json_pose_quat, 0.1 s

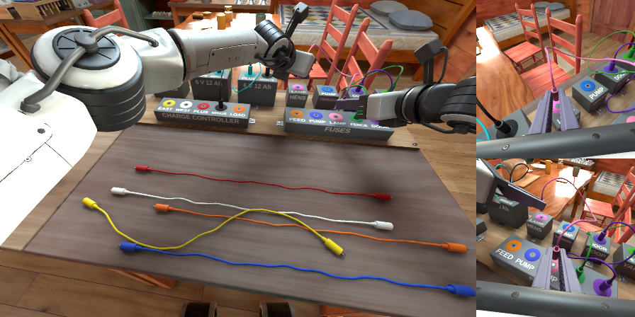R 592 -288 98, 83 18 -52, 21 -98 0, 13. L 732 -193 118, 67 -52 -52, -61 -79 0, 13. Base. Head 0 49. Camera 148 0 378, 66 0 -75, 0 -100 0
{"right": {"position": [0.592, -0.288, 0.098], "rotation": [0.052, -0.868, -0.093, -0.485], "gripper": 0.013}, "left": {"position": [0.732, -0.193, 0.118], "rotation": [0.158, 0.825, -0.284, 0.462], "gripper": 0.013}, "base": [0.000, 0.000, 0.000], "head": [0.002, 0.850]}

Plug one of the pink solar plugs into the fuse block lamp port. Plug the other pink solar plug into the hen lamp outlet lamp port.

{"right": {"position": [0.592, -0.289, 0.099], "rotation": [0.051, -0.868, -0.093, -0.485], "gripper": 0.000}, "left": {"rotation": [0.157, 0.826, -0.284, 0.462], "gripper": 0.000}}
